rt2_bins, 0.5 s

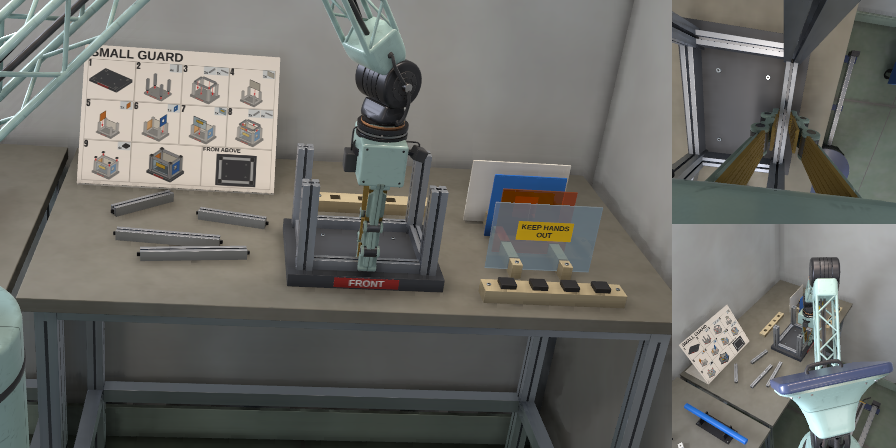R 443 -673 56, 0 0 -100, -100 0 0, 19. Base. Camera -1126 -400 888, 89 -12 -44, -9 -99 9

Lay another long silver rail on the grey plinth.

0 128 128 128 128 128 128 211 128 128 128
